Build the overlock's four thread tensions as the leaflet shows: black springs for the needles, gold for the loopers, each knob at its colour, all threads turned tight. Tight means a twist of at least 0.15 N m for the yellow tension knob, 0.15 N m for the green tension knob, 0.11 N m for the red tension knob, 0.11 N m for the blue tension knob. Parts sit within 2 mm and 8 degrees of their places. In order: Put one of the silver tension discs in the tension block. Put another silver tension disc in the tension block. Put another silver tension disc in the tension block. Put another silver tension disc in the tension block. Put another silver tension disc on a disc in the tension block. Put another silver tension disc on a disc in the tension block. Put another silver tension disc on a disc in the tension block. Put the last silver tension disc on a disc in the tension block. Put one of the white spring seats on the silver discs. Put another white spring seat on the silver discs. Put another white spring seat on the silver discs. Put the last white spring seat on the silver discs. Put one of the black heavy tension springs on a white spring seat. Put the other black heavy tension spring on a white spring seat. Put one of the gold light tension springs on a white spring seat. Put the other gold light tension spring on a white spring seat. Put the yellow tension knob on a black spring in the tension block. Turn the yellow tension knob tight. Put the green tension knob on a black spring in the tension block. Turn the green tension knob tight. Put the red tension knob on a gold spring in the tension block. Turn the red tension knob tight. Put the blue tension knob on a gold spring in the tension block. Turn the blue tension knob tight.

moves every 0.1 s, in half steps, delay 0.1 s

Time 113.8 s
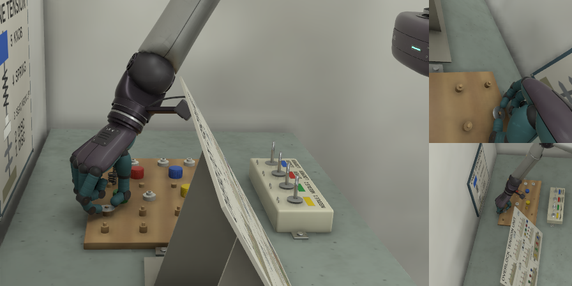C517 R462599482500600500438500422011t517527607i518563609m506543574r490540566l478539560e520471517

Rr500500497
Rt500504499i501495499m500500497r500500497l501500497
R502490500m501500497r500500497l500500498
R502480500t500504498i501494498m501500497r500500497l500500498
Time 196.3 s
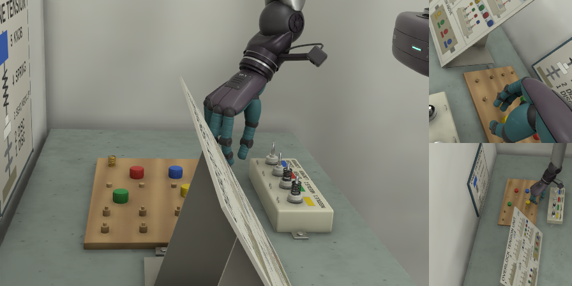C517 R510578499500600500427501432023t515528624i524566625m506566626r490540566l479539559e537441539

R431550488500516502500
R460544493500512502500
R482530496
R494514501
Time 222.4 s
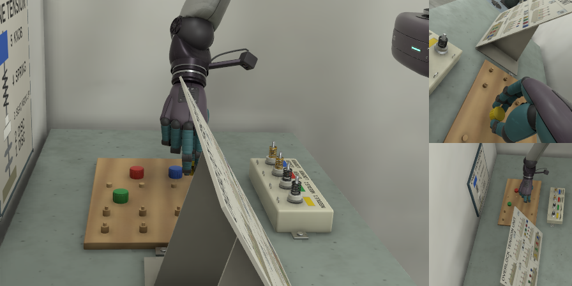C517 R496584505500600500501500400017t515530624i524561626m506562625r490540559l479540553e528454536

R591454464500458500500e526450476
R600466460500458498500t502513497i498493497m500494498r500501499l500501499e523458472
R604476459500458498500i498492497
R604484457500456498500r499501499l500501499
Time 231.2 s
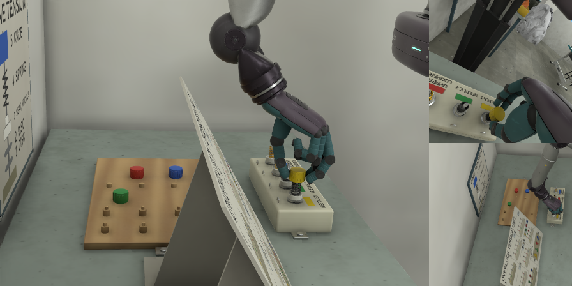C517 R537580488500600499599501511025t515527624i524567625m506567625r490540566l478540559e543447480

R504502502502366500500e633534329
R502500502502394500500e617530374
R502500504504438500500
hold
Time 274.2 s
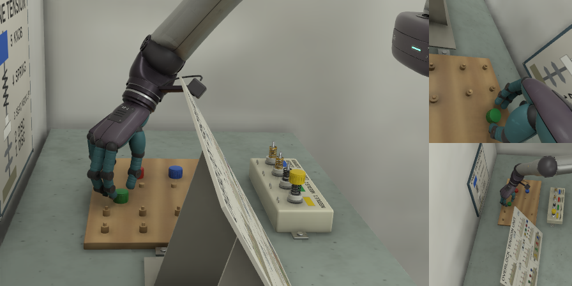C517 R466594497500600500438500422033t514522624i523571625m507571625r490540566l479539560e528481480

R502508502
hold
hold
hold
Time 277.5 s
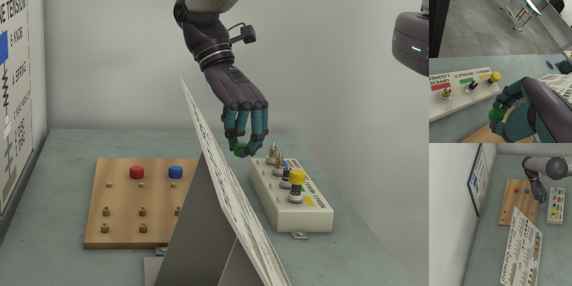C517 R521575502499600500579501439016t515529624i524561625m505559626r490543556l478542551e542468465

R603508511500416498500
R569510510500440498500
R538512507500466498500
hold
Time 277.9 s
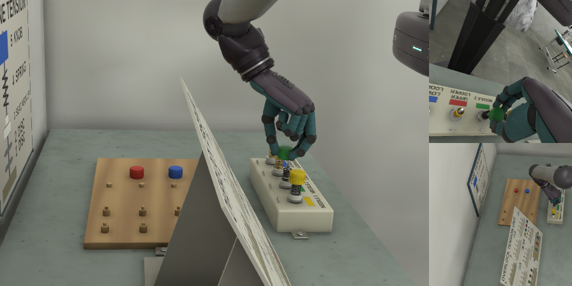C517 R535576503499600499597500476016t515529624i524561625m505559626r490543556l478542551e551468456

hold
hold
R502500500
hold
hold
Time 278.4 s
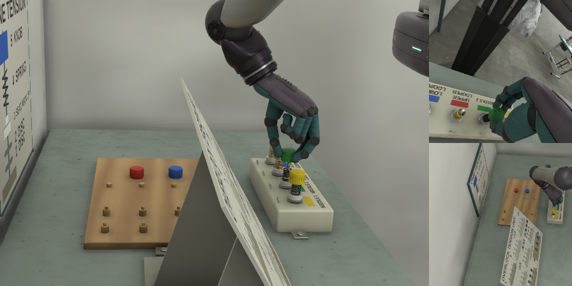C517 R535577503500600499597500477016t515529624i524561625m505559626r490543556l478542551e551469456

hold
hold
R502500504
hold
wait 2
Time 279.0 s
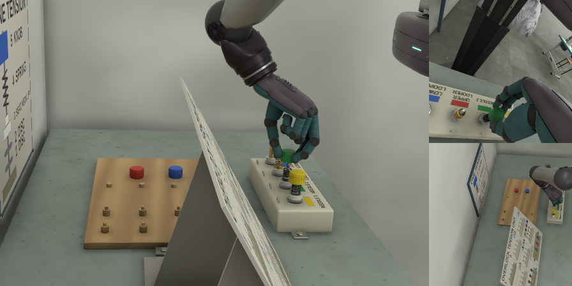C517 R535577503500600499597500477016t515529624i524561625m505559626r490543556l478542551e551469456

hold
R504498500
R504500500
R504502500
R502504500
R502506502
R502506502
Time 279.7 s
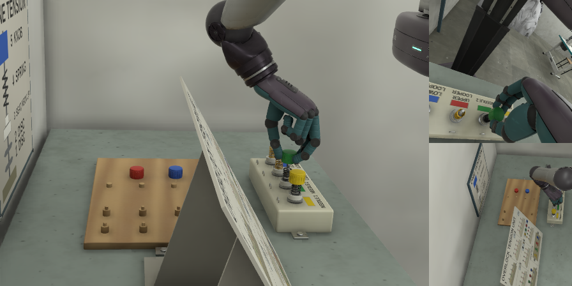C517 R536578503500600500597500477016t515529624i524561625m505559626r490543556l478542551e551469456

R502508502
R502508500
R502508502
R502508502
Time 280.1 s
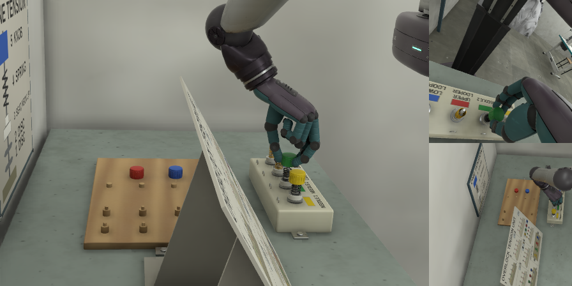C517 R536579503500600500597500477016t515529624i524561625m505559626r490543556l478542551e550470456

hold
hold
R502498502
hold
hold
R502500502
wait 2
R502500504502516500500t501517495i498491497m500491496
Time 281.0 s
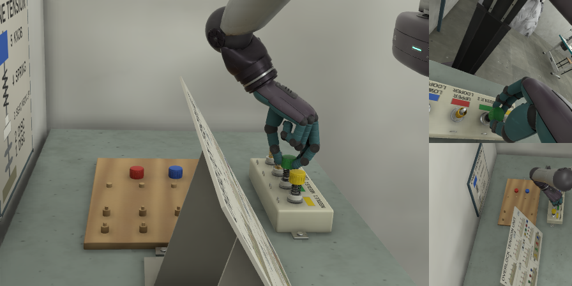C517 R536580503500600499597500477016t515529624i524561625m505559626r490543556l478542551e550471456

R502500504502536500500t502522492i498489496m500489494
R502500504500570500500
R502500504500600500500t503522492i498489496
R502500504500620500500e450484562
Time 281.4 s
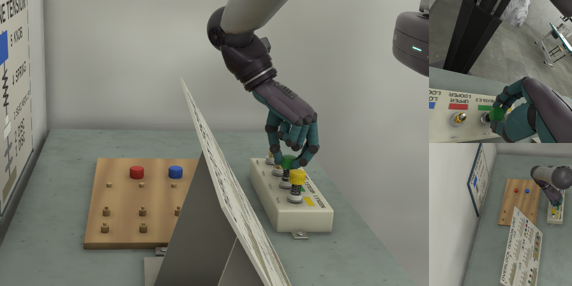C517 R536580503500600500587500451015t514530624i524561625m506559625r490543556l478542551e545469462

R502500504500628500500
R502500504500630502500m500488494e467478551
R502500504500630502500
R504500504500630502500
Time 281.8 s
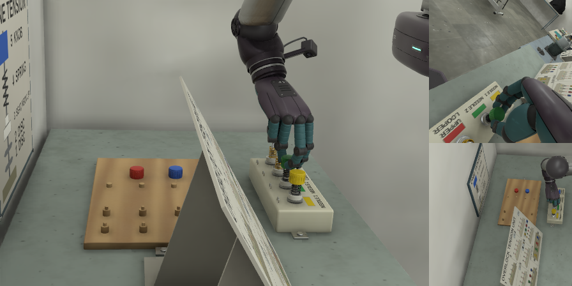C517 R535580503500600500528500404015t514530624i524561625m506560625r490543556l478542551e538465471

R504500504500630500500e489472533
R504500504500630500500
R504500504500628500500e507474507
R504500502500628500500
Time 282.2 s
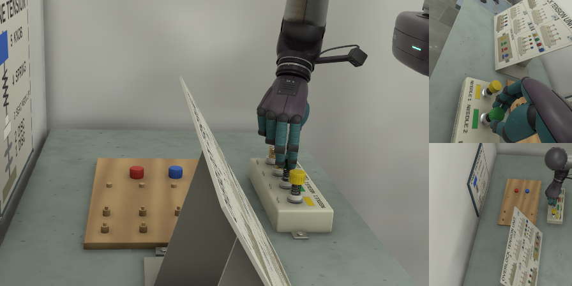C517 R535580503500600500451500413015t514530624i524561625m506560625r490543556l478542551e537460476

R504500502500628500500e534470477
R504500502500630500500
R504500502500628500500e567460450
R504500502500626500500
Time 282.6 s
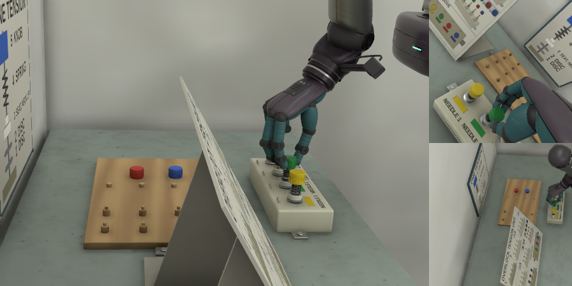C517 R535580504500600500407500464015t514529624i524560625m506559625r490543556l478542551e542455473

R504500502500620500500t504523492m499489495
R506500501500588500500
hold
hold
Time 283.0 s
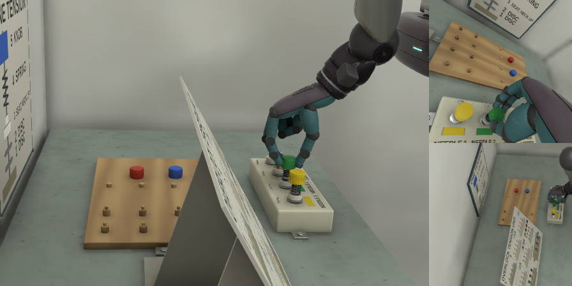C517 R536580504500600500407500537015t515530624i524561625m505559625r490543556l478542551e556448464

hold
hold
R502500500500494500500t502513496i498493498m500493497
R502500500500480500500t500502500i500499500m500499500
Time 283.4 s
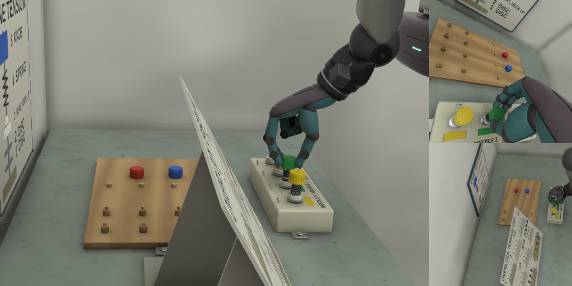C517 R536580504500600500408500539015t515530624i524561625m505559625r490543556l478542551e557448464

R502500502500444500500t500498500i500502500m500502500e447518536
R502502502500410500500t500496500i500503500m500504500
R502502502498388500500i500503500
R504500500498380498500
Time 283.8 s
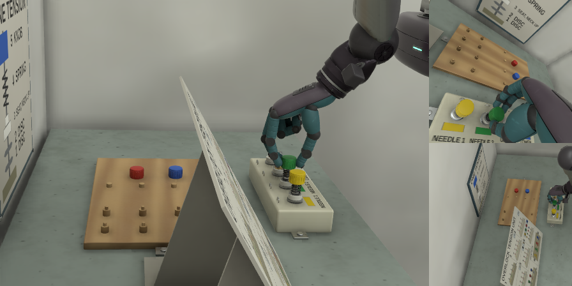C517 R535580504500600501400500503022t516526624i524564625m505562625r490543556l478542551e546452471

R504498500496374498500e434528569
R504498500498370500500t500501500i500502500m500503500r500498504l500499503
R504498502498368500500m501503500
R504500504498366500500m501503500r500498507l501498506e481524510
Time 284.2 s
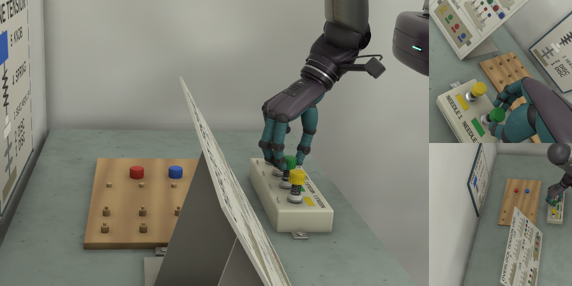C517 R535580503500600501427500432025t516526624i524566626m505565625r490542558l478541552e537456480

R504498504498364498500l500500503
R503498506498364498500t499501500r500499504l500500503e500528474
R501498506500364500500t499500500r500500502
R502500504500364500500r500500502
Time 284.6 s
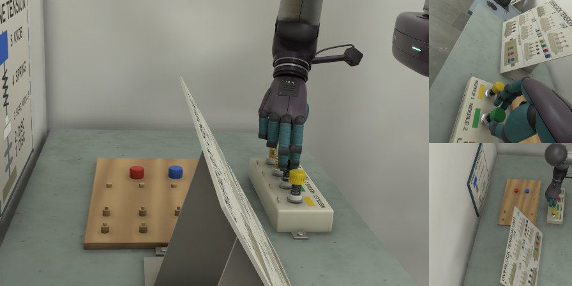C517 R536580503500600500501500400025t515527624i524567626m506567625r490540564l478540557e536461476

R500500504500364500500l501500501e527528442
R500498502500366498500
R500500502500366498500r500500501l500500501
R500500502500366500500l500499501
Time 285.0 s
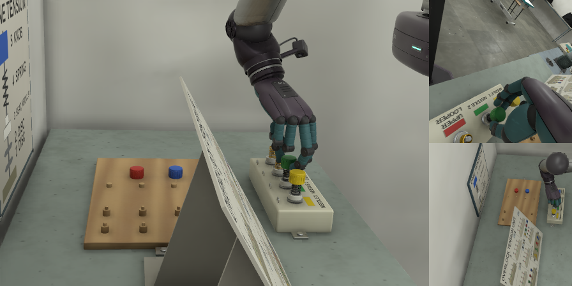C517 R536580504500600500575500433026t515526624i524567626m506567625r490540565l479540558e542465466

R500500502500364500500e569516424
R500498500500366500500e588526411
R500498500502366500500l501500501
R500498500502366500500
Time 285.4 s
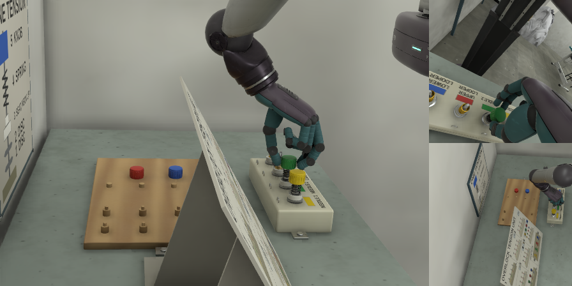C517 R536580504500600499600500500026t515526624i524567626m506567625r490540566l478539559e552467456

R502500500502394500500
R500500500500438500500
hold
hold
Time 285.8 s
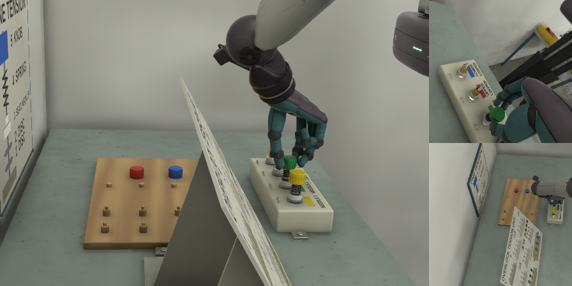C517 R536580503500600500579500562026t515526624i524567626m506567625r490540566l479539560e567468446

hold
Ri500498500m500499500
R504498502500508500500t500504500i500494500m500495500
R504498502500522500500
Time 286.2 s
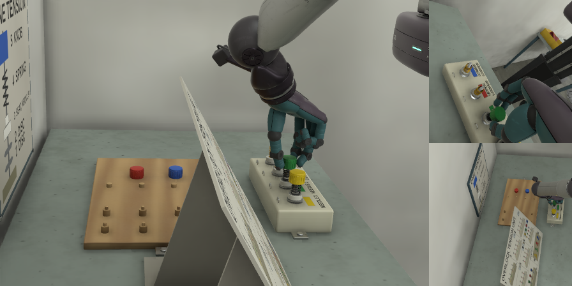C517 R536580503500600500577500563025t515526624i524566626m506567625r490540566l479539560e567468446

R502500502500560502500t500504500i500495500m500495500
R502500502500598502500i499498499m500499499
R502500502500624500500t502511497i498494498m500495498r500500498l500500498
R502500502498632500500t503520493i498491496m499492496r500500497
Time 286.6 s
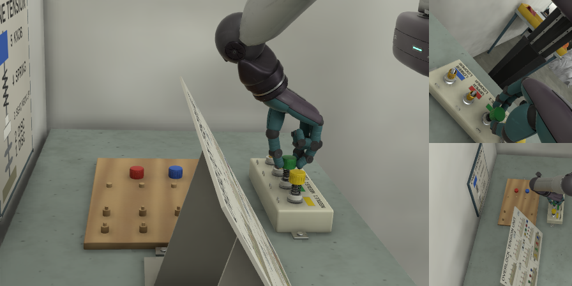C517 R536580504499600501598500517018t514529624i524561625m506563625r490540566l479539559e556468452

R502498502498634500500t504522492i498489496m499490496r500500497l501500497e420496571
R502498502498634500500i498488496m500490496r500500497
R502498502498634500500r500500497l501500498
R504498502498636500500t504520493m500490496r500500497l500500498
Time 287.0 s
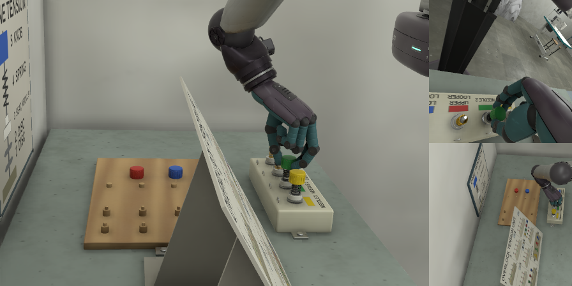C517 R536581504500600501585500448015t514531624i524561625m506562625r490540562l479539556e545468461

R504498502498636502500r500500497l500500498e460476563
R502498502500636502500
R502498502500634500500r500501497l500501498
R502498502500634500500e487472539
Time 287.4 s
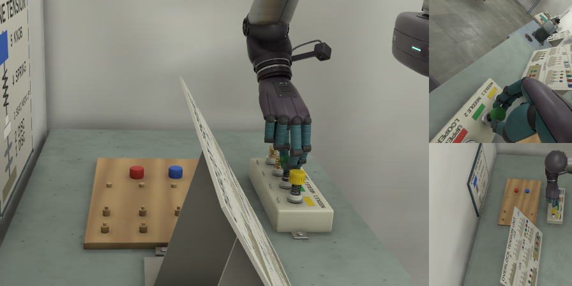C517 R536581503500600500508500400015t515531624i524561625m506562625r490540559l479540554e537462475

R502498502500634500500
R502498502500634502500t503521493r500501498l500501498e505474512
R504498502500632502500
R502498502500630502500e526474480
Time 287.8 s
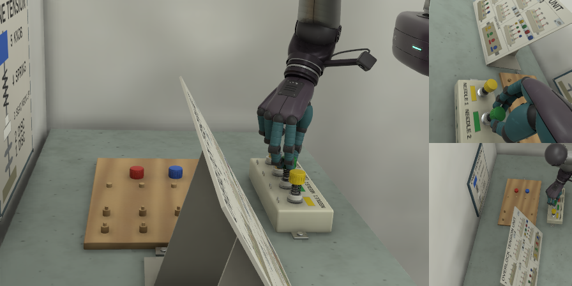C517 R536581503500600500432500427015t514530624i524561625m506561624r490541556l478541551e537458479

R502498502502628500500r499502499e548476450
R502498502502626500500e575474420
R502498504502626502500
R502498504502624502500e599460428
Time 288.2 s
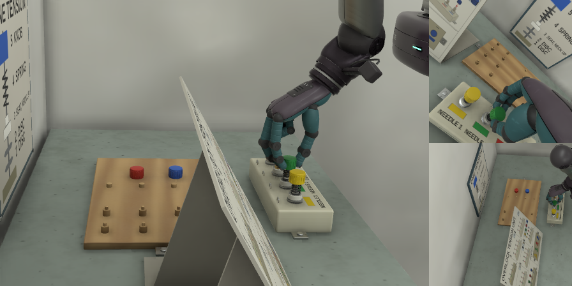C517 R535581503500600500400500497015t515530624i524561625m506561624r490543556l478541551e547453469

R504498502500598500500
R504498500500556500500
hold
hold
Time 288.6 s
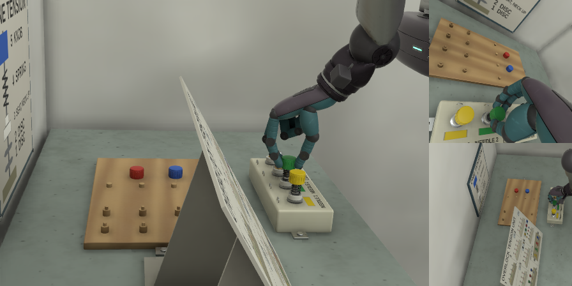C517 R536581503500600500408500540015t515531624i524561625m506561625r490543556l478541551e557448463

R502498502500500500500
hold
hold
R504498502500498500500t502520493i498489496m500492496
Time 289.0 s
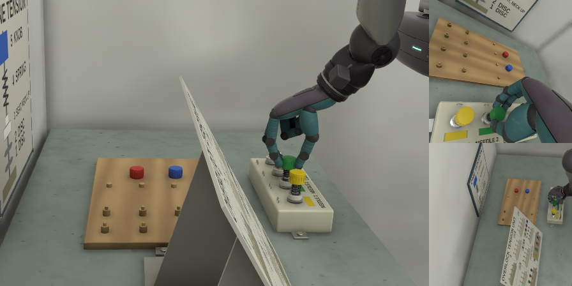C517 R536581503500600500408500540015t515531624i524561625m506561625r490543556l478541551e557448463

R502498502500492500500t501510497i499495498m500496498
R502498502500480500500t500499500i500501500m499500500
R500498504500446500500t500497500i500502500m500502500
R500500502500410500500t500496500i500503500m500504500
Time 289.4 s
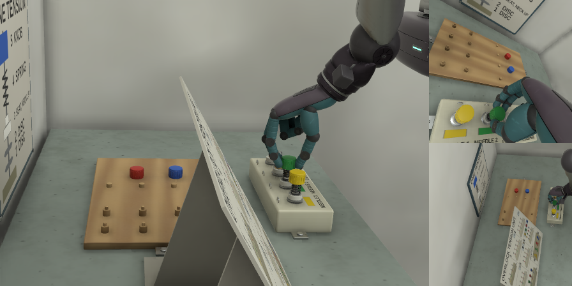C517 R536581504500600501404500527019t516528624i524563625m505563625r490543556l478541551e554449464

R502500502500386500500
R504500500498376500500m500502500e415538573
R504500498496370500500t499501500i500502500r500499501l500499501
R504498500496368500500r500499502l501498503
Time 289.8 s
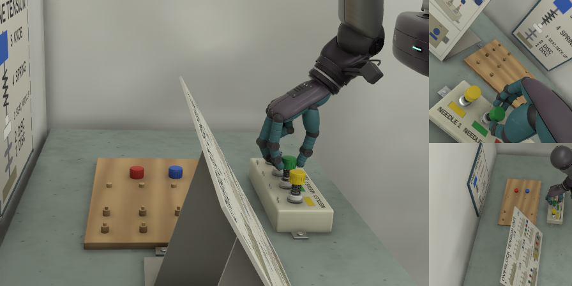C517 R535581503500600501410500456024t515526624i524565625m506566625r490543556l478541551e540456475

R506498503498366500500m500501500r500498506l501498505
R504498504498364500500e481526506
R504498504498364498500r500499504l500500503
R502498504500364498500r500499503l500500503e505530470
